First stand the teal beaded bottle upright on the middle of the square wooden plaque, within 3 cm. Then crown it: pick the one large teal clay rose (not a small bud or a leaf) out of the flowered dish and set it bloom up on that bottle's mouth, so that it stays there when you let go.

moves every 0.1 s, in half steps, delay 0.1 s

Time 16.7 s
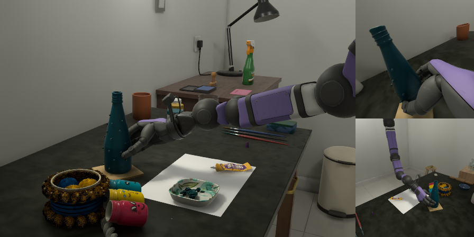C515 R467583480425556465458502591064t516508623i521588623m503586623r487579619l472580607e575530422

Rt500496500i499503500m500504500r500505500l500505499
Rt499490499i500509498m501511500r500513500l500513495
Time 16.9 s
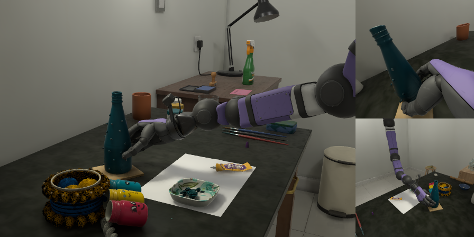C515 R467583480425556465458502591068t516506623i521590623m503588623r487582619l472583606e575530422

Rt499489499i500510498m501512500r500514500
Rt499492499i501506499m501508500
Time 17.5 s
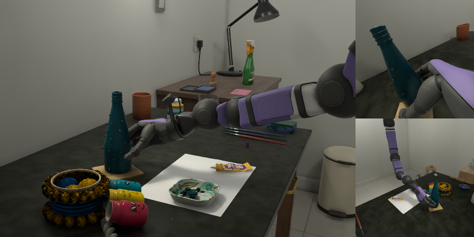C515 R468583480425556465458501591093t515493622i521600620m504602623r487601620l472599600e575530422

R529464513t500498500r500503500
R543450519
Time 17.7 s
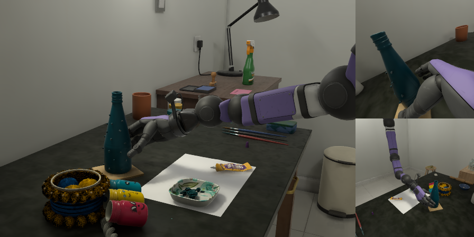C515 R470580481425556465458501591093t515491622i521603619m504605623r487603620l472601599e577531422

R552440520501498499500
R555438517504496499500
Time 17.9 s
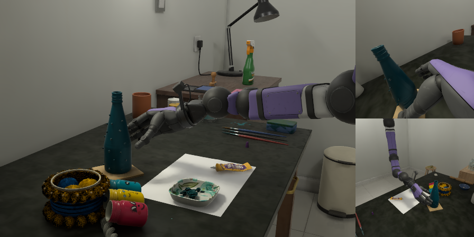C515 R475575483425556465458501591093t515490622i521603619m504605623r487605620l472601599e580533421

R556442504511492497500
R557450490516488496500
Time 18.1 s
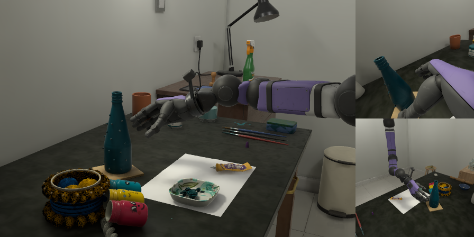C515 R480568485426558465457499590093t515490622i521603619m504605623r487606620l472601599e584534420

R551460476520484495500
R543470470523482495500
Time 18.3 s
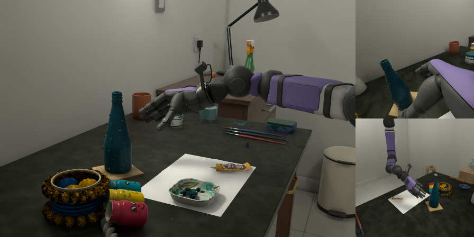C515 R487563483429562466453494588093t515490622i521603619m504605623r487606620l472601599e587536418

R530480474518484496500
R519490482511488497500
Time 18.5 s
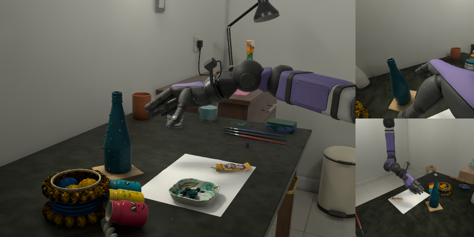C515 R491560480432566467447488584093t515490622i521603619m504605623r487606620l472601599e590537416

R507496493
R503500497
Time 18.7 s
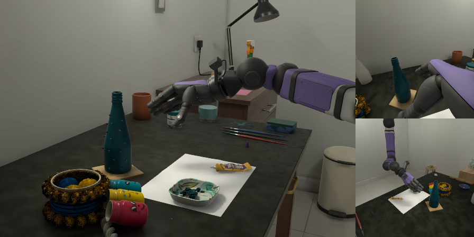C515 R492560478434568467444486582093t515490622i521603619m504605623r487606620l472601599e591538415

R500500500500500500500
hold
Rr500502499
Ri499500500m500495500r500501499
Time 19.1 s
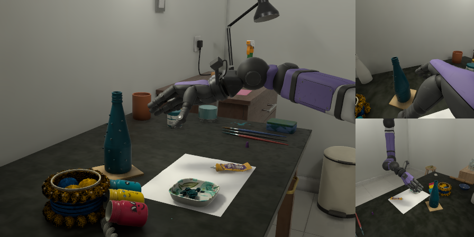C515 R493560478434568467444486582093t515490622i521603619m504605623r487606620l472601599e592538415

Ri497500500m500472498r500482503l500495503
Ri496500500m500451487r501451496l502471507
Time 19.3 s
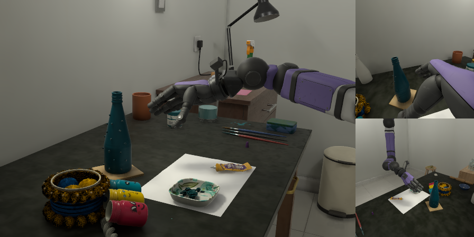C515 R493560478434568467444486582093t515490622i521603619m504602623r487606619l472601599e592538415

Ri496500500m501445474r503437477l506445495
Rm502459467r504447462l509441475
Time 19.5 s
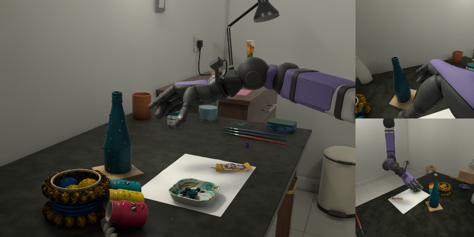C515 R493560478434568467444486582076t515490622i517603619m504558612r487561616l473572606e592538415

Ri498500500m502479476r504471463l508461467
Rl504485478
